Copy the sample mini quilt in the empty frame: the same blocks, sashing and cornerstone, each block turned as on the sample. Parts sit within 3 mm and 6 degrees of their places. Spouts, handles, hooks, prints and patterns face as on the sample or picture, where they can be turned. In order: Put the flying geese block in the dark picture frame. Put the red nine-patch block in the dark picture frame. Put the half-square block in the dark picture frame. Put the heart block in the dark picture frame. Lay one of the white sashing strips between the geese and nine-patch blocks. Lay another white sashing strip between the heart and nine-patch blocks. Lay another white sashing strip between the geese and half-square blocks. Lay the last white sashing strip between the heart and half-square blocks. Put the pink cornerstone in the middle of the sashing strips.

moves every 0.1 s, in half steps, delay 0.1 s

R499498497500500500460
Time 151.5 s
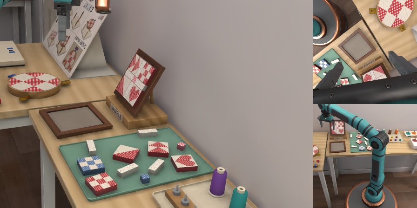C525 R438596551500600500490500600110

R508500491500494500460
R526502480501484498462
R552508463500470496500
R578514446502456492500
R597522434503444490500
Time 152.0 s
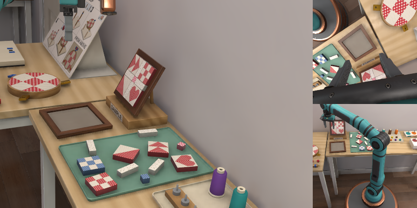C525 R443597548501600500480500598069

R608524426505438491500
R612528424505434491500
R614530423505434491500
R614534423506434490500
R614536423508436491500
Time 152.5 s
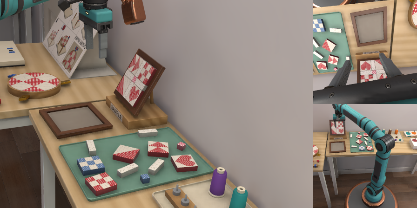C525 R466603533505600505439499579069

R612540424507436492500
R611544426507436492500
R607548428509438493500
R607552428509440493500
R603560431507442495500
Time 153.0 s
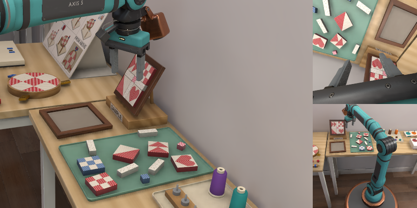C525 R491613516505599514408499540069

R599570433507444495500
R588584440506448497500
R577596448505454499500
R559606458505464499500
R540614470503476499500
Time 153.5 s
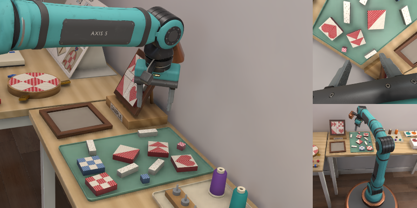C525 R508629505501598520400500507069

R522604483503488499500
R508584491501494498500
R502552497
hold
R498506499
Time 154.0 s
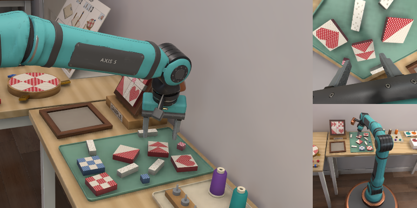C525 R513648502500598521400500498069

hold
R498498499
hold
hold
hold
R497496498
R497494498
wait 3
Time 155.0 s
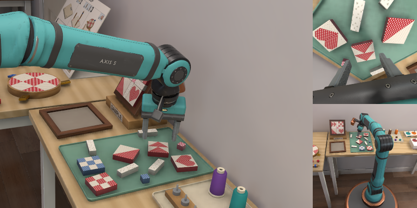C525 R513648502500598521400500498069

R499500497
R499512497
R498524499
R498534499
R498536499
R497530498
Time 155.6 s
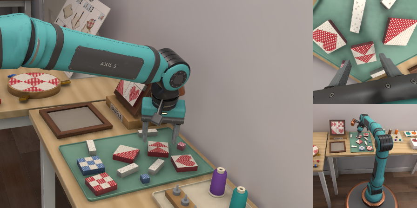C525 R513651502500598521400500498069

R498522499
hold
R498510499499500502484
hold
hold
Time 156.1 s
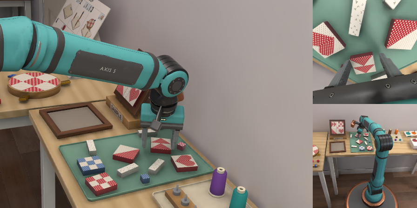C525 R513655502501598521400501499063

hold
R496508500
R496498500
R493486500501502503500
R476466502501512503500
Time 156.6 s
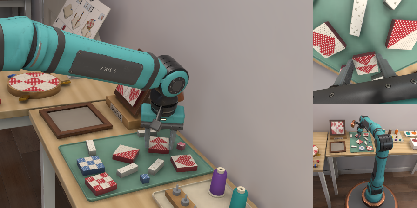C525 R513655502501598521400501499054

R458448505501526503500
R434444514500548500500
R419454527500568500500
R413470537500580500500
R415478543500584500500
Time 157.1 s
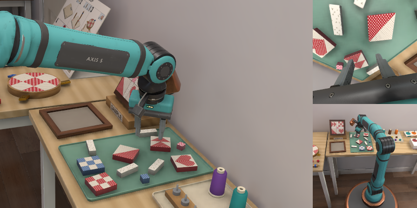C525 R504647504504598520402500521053

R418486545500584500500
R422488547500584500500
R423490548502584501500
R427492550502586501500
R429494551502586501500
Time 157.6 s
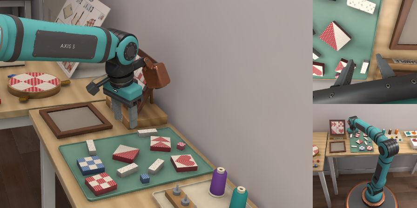C525 R486644515516598513437500577053

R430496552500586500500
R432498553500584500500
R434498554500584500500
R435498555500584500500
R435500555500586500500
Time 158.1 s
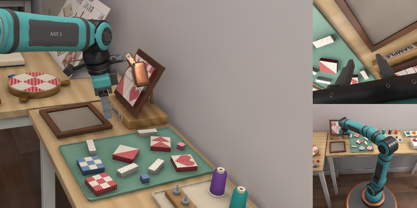C525 R472643527521598502493500600053

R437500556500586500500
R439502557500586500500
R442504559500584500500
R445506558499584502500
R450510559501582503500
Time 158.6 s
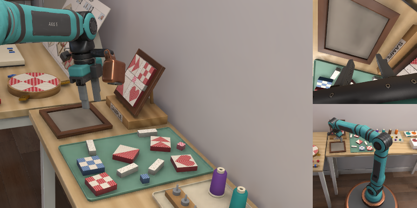C525 R461644538519598490547500588053

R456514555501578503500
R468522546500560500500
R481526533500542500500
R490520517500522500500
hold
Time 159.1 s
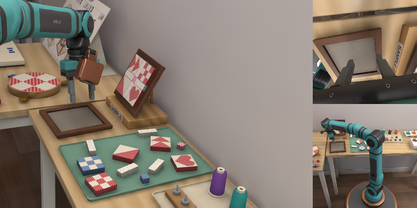C525 R453648549512598482584500555053

hold
hold
R490494482500488500513
R482490467500476500500
R484488444500454500500
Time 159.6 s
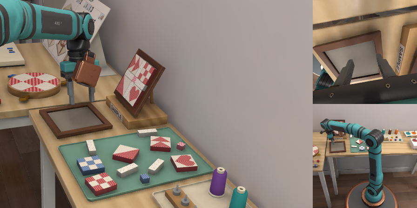C525 R452649550511598482585500552065

R497490433500436500500
R514492429500422500500
R529494431500416500500
R537494436500414500500
R545496438501414498500
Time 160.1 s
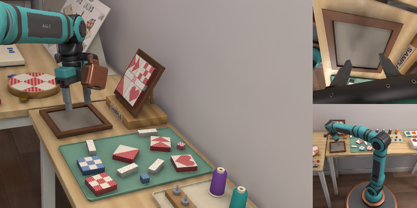C525 R452648537517598488555501584066

R550496441501414498500
R556496445503414499500
R561496448501414498500
R564496450501414498500
R569496453501414498500
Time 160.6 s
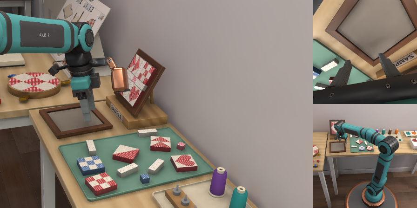C525 R463648525520598501495500600066

R571496454500414500500
R577498455501414498500
R581498457501414498500
R586498460501414498500
R590498465501414498500
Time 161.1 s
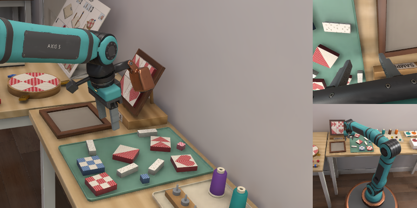C525 R479648516516598513438500578066

R597500469501412498500
R604502473501414498500
R613504478500416500500
R615506486500424500500
R600510496500442500500
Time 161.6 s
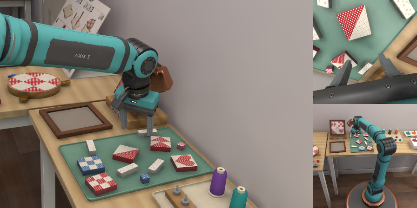C525 R499648510505598520404499528066

R574510504499462497500
R542508504
hold
R504498498500498500500
hold
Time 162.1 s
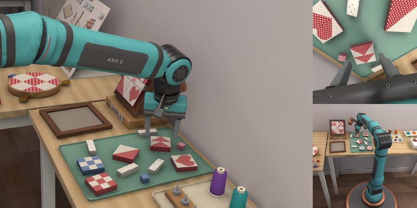C525 R514650510500598520400500500066

R498498499
hold
hold
R498506499
R498516499501502498500
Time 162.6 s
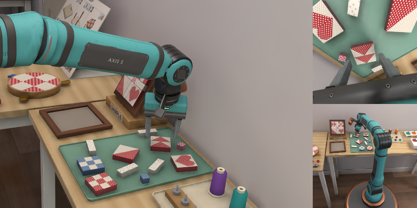C525 R514651510499598520400500499066

R498524499
R498524499
R497520498
R498514496
hold
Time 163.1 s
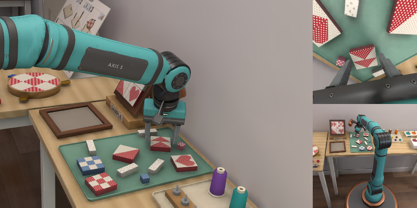C525 R514655510500598521400500500066

R499502497500500500487
hold
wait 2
R498496499500500500496
R498488499
R494476499
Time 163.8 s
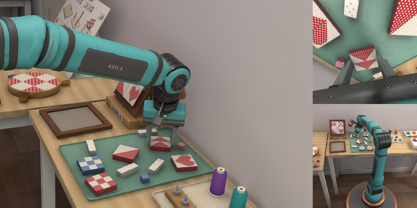C525 R514656510500598521400500500056

R475458495501508498500
R451446492501522498500
R422446498500544500500
R403456508500564500500
R396470523500578500500
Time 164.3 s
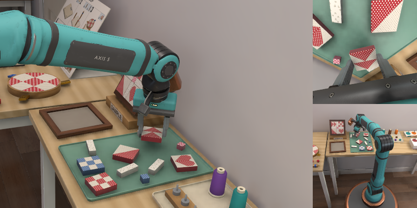C525 R504647510505598520402500521056

R400478528500582500500
R409484533502584501500
R416488537502584501500
R421490540502586501500
R424492543500586500500
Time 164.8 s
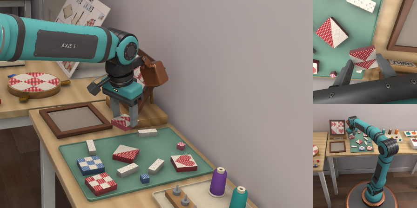C525 R485644517515598514431500573056

R428494544500586500500
R430496545500584500500
R433496547502584501500
R435496548501584503500
R438498550501586503500
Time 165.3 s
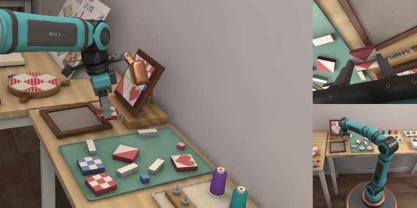C525 R471643527521598503486500599056

R440500551499586502500
R444502553500586500500
R445502551500584500500
R448504553500584500500
R450506554499584502500
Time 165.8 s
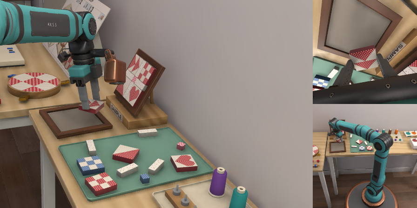C525 R460644537519598492540500592056

R456510555499584502500
R461516554499578502500
R474522545500562500500
R485526533502542501500
R494520518
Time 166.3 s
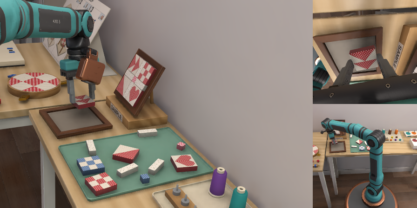C525 R453647548512598483582500557056

hold
R498500499500502500500
hold
hold
R498498499
R498504499
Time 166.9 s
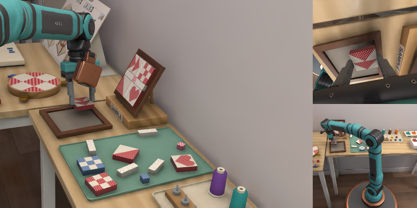C525 R452649550510598482585500552056

R498514499499502497500
R498522499
R498524499
R499518502
R501512503
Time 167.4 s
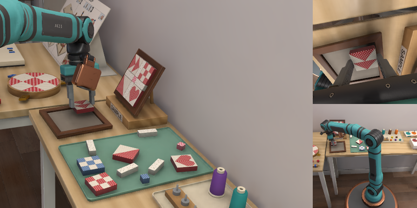C525 R452653550511598482586500551056

R500506504
R500504504
hold
hold
hold
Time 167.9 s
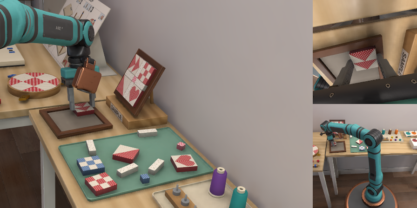C525 R453655551511598482586500551056

R499498497500500500510
R499498497500500500507
hold
hold
R498496499
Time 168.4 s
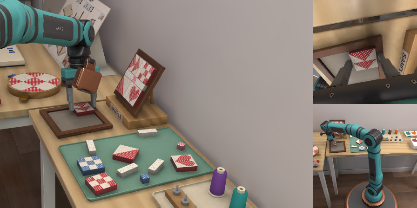C525 R453655551511598482586500551063

R498486499
R499474495
R502456480498500499500
R509444461497500498500
R519446428493498496500
R528456396490498494506
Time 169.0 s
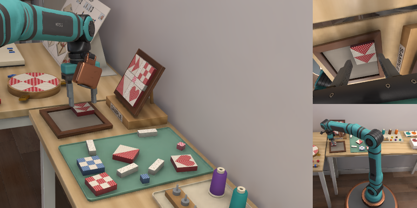C525 R453650549511597481586500551063

R534470374486496492500
R535478365487496490500
R536486363485496489500
R537490362485496489500
R539494363484498491500
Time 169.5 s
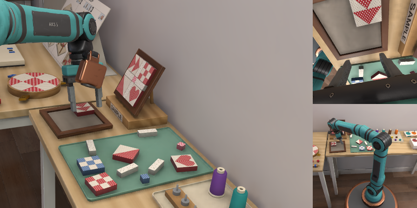C525 R460643525517595473585500553069

R539496363484496491500
R537498362484496491500
R537498362485496489500
R537500362485496489500
R537502362485498489500
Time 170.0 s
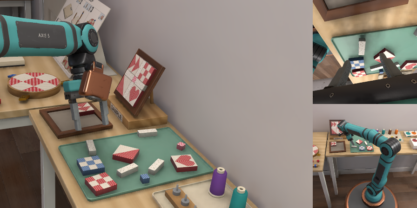C525 R469643494524590464583500556069

R537506362485498489500
R538508364485498489500
R536514368485496489500
R533518380487496490500
R524524407489496491500
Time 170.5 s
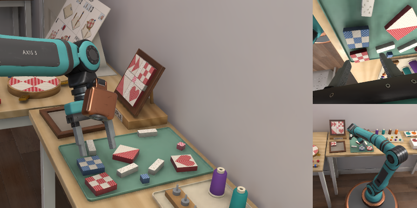C525 R476644469530585456582500557069

R516528440
R508522470
R503512488
hold
hold
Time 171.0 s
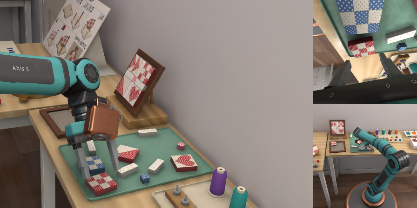C525 R479649456534582453581500558069

hold
R497508501
R497518501
R497524501
R497526501
R497520501
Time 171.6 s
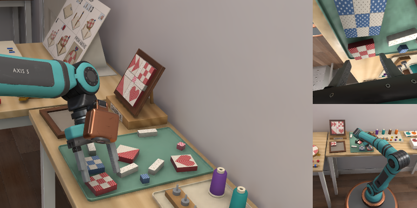C525 R479652456534581453581500558069

R497516501
R498508499
R498504499498500499483
hold
hold
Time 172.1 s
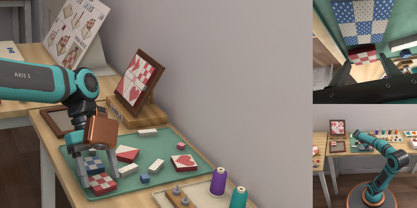C525 R479655456534581453581500558061

hold
R498498499
R498488499
R497476501
R496456511500488500500
R492446525502472501500
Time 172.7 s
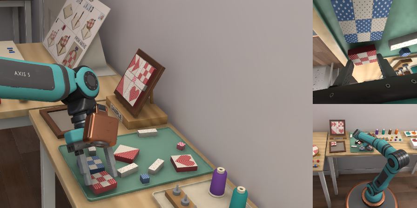C525 R479653456534581452581500558056

R488448544502450501500
R484460560501432498500
R482472571501422498500
R482482575501418498500
R482486575503416499500
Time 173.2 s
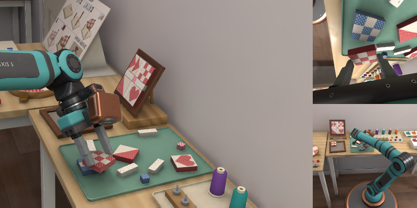C525 R476644468552581472547501588056

R482490575503416499500
R479490576503416499500
R479492576502416501500
R481494577502414501500
R481496577502414501500
